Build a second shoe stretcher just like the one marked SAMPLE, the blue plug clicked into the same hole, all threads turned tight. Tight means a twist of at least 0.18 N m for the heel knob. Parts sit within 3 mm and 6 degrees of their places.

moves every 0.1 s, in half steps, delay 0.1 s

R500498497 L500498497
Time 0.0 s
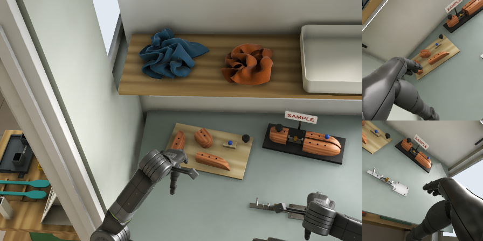C551 R563840426500600500532500595096t515488623i521606624m504606625r487607622l472604602e626817376 L466830464500600500469500405096t515512623i521394624m504394625r487393622l472396602e414841418

B504498503
B514494511
B528489521
B541484530
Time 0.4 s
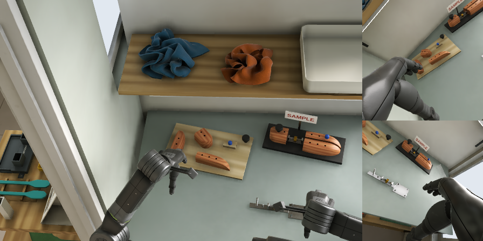C551 R563839430501600500529500596096t515488623i521606624m504606625r487607622l472604602e628817384 L465830465501600500471500404096t515512623i521394624m504394625r487393622l472396602e415841419

L508500507 B550480536
B555478540
B555479541
B549481537
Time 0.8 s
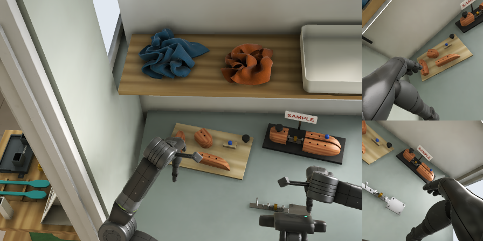C551 R567840455500600499518501598096t515488623i521606624m504606625r487607622l472604602e636817414 L466830479500600500482500402096t515512623i521394624m504394625r487393622l472396602e420841426

B540485530
B528489521
B513495510
hold
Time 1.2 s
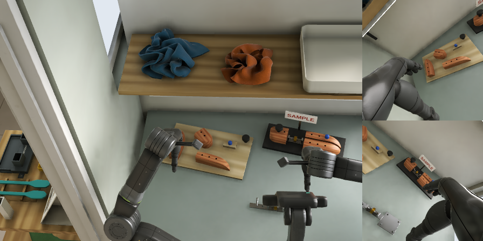C551 R567840468500600500512500599096t515488623i521606624m504606625r487607622l472604602e638816431 L465830485500600500489500401096t515512623i521394624m504394625r487393622l472396602e422841429

hold
hold
hold
hold
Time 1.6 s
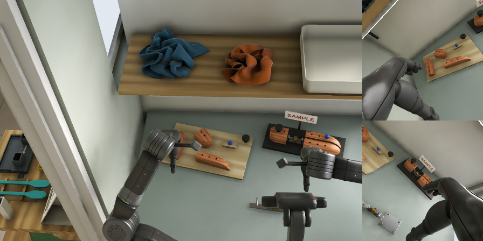C551 R566840467501600500512500599096t515488623i521606624m504606625r487607622l472604602e638817431 L464830484501600500489500401096t515512623i521394624m504394625r487393622l472396602e422841429

hold
hold
hold
hold
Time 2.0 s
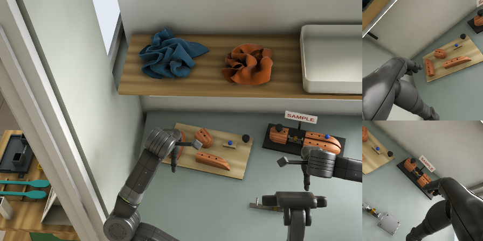C551 R566840467501600500512500599096t515488623i521606624m504606625r487607622l472604602e638817431 L464830484500600500489500401096t515512623i521394624m504394625r487393622l472396602e422841429

hold
hold
R502500499 L502500499
Re503492500 Le495494494
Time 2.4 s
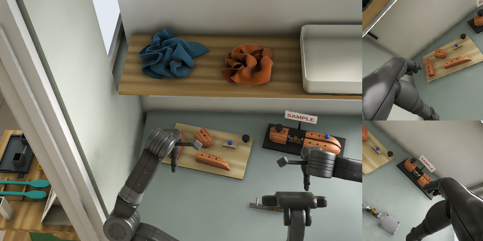C551 R566840467501600500512500599096t515488623i521606624m504606625r487607622l472604602e638817431 L464830485500600500489500401096t515512623i521394624m504394625r487393622l472396602e422841429

R502502499e505484496 L502500499e489488486
Re508474491 Le486480478
Re510474493 Le485478476
Re508470491 Le485474473
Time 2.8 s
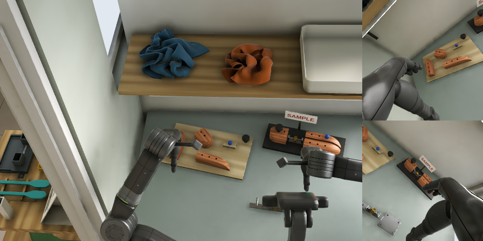C551 R566840467501600500512500599096t515488623i521606624m504606625r487607622l472604602e639812430 L464830485500600500489500401096t515512623i521394624m504394625r487393622l472396602e420838425

Re507468492 Le485472473
R503500498e507468492 L503500498e487472472
Re506468491 L503498498e488472474
R502498496e504474492 L502496496e491476477
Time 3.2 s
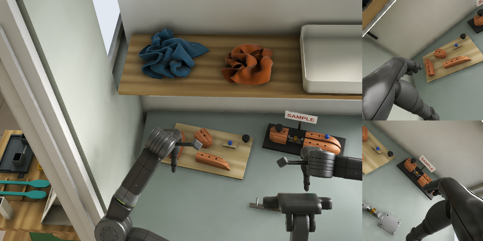C551 R566840467501600500512500599096t515488623i521606624m504606625r487607622l472604602e641806428 L464830484500600500489500401096t515512623i521394624m504394625r487393622l472396602e417832420

R503496498e501480494 Le494482485
Re500486497 L500496497
hold
hold
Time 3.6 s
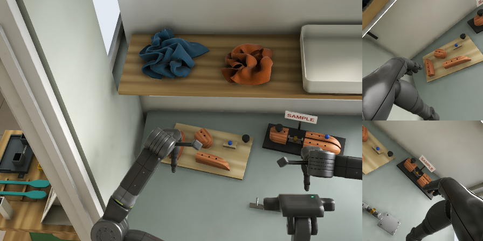C551 R566840467501600500512500599096t515488623i521606624m504606625r487607622l472604602e641803427 L464830484500600500489500401096t515512623i521394624m504394625r487393622l472396602e416829417

hold
hold
L503494498
hold
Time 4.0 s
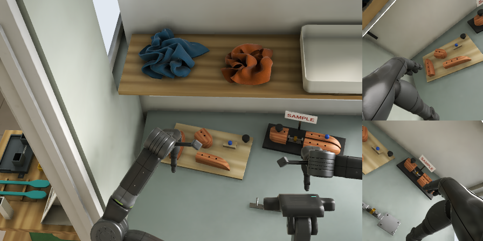C551 R566840467501600500512500599096t515488623i521606624m504606625r487607622l472604602e641803427 L464830485500600500489500401096t515512623i521394624m504394625r487393622l472396602e416829417

hold
R500498497 Li501500500r500511501l500502501
Li502500500m501500500r500542494l502524507
Li502500500m502500500r502563467l506554496
Lr503549448l507560468
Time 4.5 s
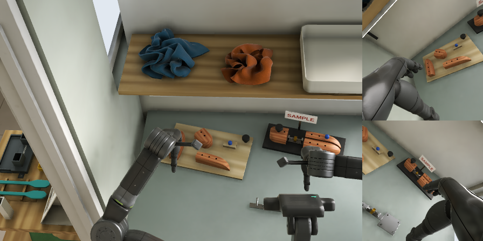C551 R566840467501600500512500599096t515488623i521606624m504606625r487607622l472604602e641803427 L464830485500600500489500401096t515512623i523395624m505394625r487425619l473412608e416829417

Ll505537455
Ll501510466
hold
Li500502501r500500495l500499494
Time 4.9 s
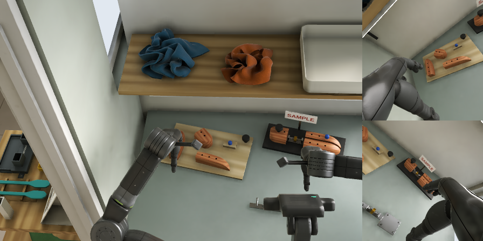C551 R566840467501600500512500599096t515488623i521606624m504606625r487607622l472604602e641803427 L464830485500600500489500401096t515512623i523394624m506394625r490460571l478462564e416829417

L514504495t500494501i500509501m500506500
L530514490t500489501i500514501m500512500
L554530485500502500500t500488501i501512500m500512500
L576542481500504500500t500487500i501510500m500512500
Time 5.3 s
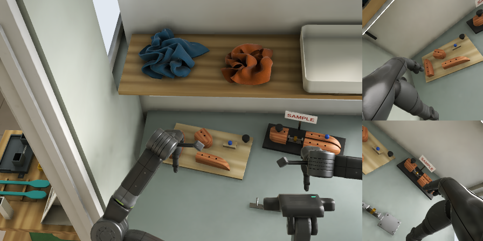C551 R566840467501600500512500599096t515488623i521606624m504606625r487607622l472604602e641803427 L469833483500600500488500401080t515502624i523408626m506405625r490460566l479461560e417829418

L593554478500504500500t500488500i500511500m500512500
L599556476500504500500t500487500i500511500m500512500
L601558475500504500500t500488500i500511500m500512500e520484530
L601558475500504500500t500489500i500510500m500512500e526478535
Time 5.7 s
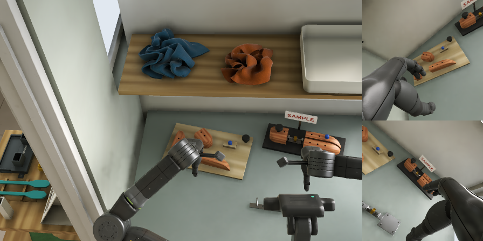C551 R566840467501600500512500599096t515488623i521606624m504606625r487607622l472604602e641803427 L488844479500600500486500401051t515486624i524422626m506420625r490460566l479461560e419828423

L599558476500504500500t500491500i500506500m501505500e531472539
L599558476500504500500t500498500i500504500m501505500e540474550
L599556476502504499500t500497500m500503500e549474556
L601558475502504499500t500497499i500503499m500503499e559476563
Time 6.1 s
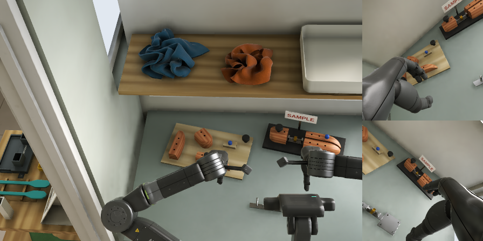C551 R566839467501600500512500599096t515488623i521606624m504606625r487607622l472604602e641802427 L507856475500600500483500401036t515479624i524429626m507428625r490460566l479461560e427822432

L599558476500504500500t501489498i499506499m500506499r500499498l501499498e569474566
L599558476499504498500t500499500i500499500m500500501r500499500l501500500e580478568
L601558475500504500500t500503501m500499501e588478569
L601558475500504500500r500500501l500500501e600484568
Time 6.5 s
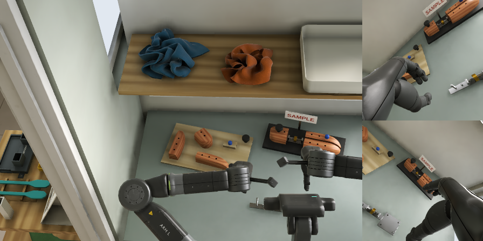C551 R566840467501600500512500599096t515488623i521606624m504606625r487607622l472604602e641803427 L525867472500600500481500402028t515474624i523431625m506430625r490460566l479461559e443817446

L598556478502504499500
L593556478502504499500
L580548481
L561532485500502500500
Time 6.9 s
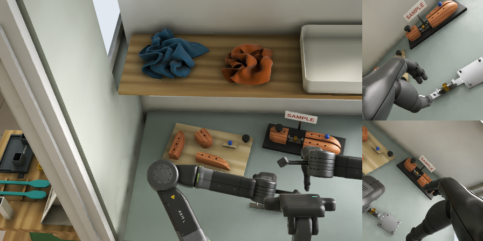C551 R567840467501600500512500599096t515488623i521606624m504606625r487607622l472604602e641802427 L544879468500600500478500402034t515478625i524429625m506429626r490460566l479461560e463817457

L534518490
hold
L500500497
hold
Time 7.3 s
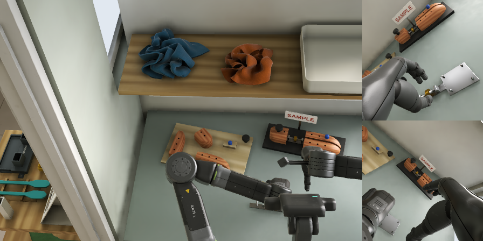C551 R567840467500600500512500599096t515488623i521606624m504606625r487607622l472604602e641802427 L550882466499600500478500403034t515478625i524429625m506429626r490460566l479461560e469818460

hold
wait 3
L500496497
hold
hold
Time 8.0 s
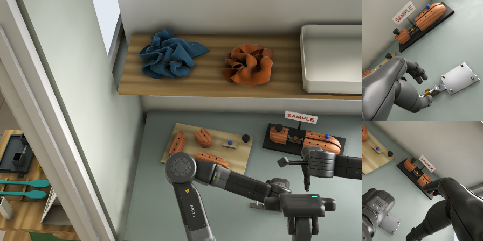C551 R567840467500600500512500599096t515488623i521606624m504606625r487607622l472604602e641802427 L550882466500600500477500403034t515478625i524429625m506429626r490460566l479461560e469817460

hold
L499514498e500504503
L497528500e502510506
L497540500
L500536500t500496500i500503500m500504500
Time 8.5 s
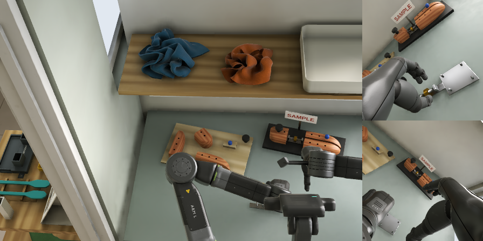C551 R567839467500600500512500599096t515488623i521606624m504606625r487607622l472604602e641802427 L550887467500600500477500403034t515478625i524429625m506429626r490460566l479461560e469819460

L500536497t500494500i500505500m500506500
L499528498t500494500i500505500m500506500
L499516498t500495500i500505500m500506500
Lt500495500i500505500m500506500
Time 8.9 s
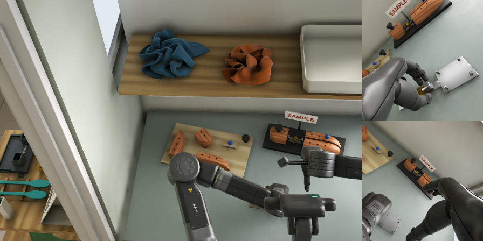C551 R567840467500600500512500599096t515488623i521606624m504606625r487607622l472604602e641802427 L550893466499600500477500403022t515472625i524434625m506435626r490460566l479461560e471823462

Lt500496500i500505500m500501499
Lt500495500i500505500
Lt500495500i500505500
Lt499495500i500505500
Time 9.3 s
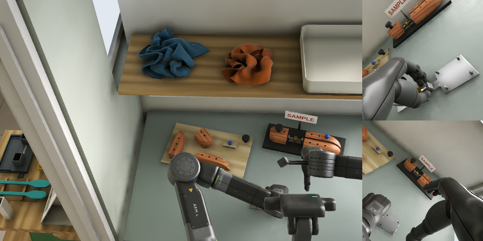C551 R567840467500600500512500599096t515488623i521606624m504606625r487607622l472604602e641802427 L550893466500600500477500403013t516466625i524440626m507437625r490460566l479461560e471823462

Lt499495500i500506500
Lt500496499i499502499m500501500
Lt501491497i499505498m500504499r500500498l500500498
Lt502486494i498507497m499506498r500500497
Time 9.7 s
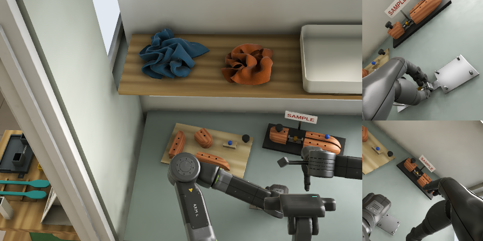C551 R567840467500600500512500599096t515488623i521606624m504606625r487607622l472604602e641802427 L550893466500600500478500403009t515464625i524442626m507438625r490460566l479461559e471823462

Ll501500497
Lt502485495i498509497m500507498r500500497
Lr500500497l501500498
Lm500506498r500500497l500500498
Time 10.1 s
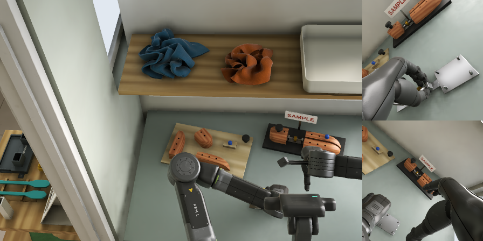C551 R567840467500600500512500599096t515488623i521606624m504606625r487607622l472604602e641802427 L550893466500600500478500403007t515463624i524443626m506439625r490460562l479461556e471823462

hold
L494488499500498500500r500500497l500500498
L486474501500496500500
L463462507500490500500r499499497l500499498
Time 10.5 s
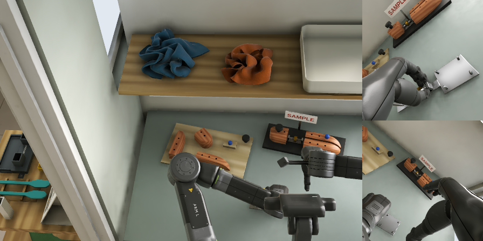C551 R567840467500600500512500599096t515488623i521606624m504606625r487607622l472604602e641802427 L549892466499600500478500402007t515463624i523443626m507439625r491460559l479461554e469822462

L433464514502480499500e433484473
L405472520500472500500e413488462
L392482522500468500500r500499499l500499499e408504459
L387488526500468500500e403512452
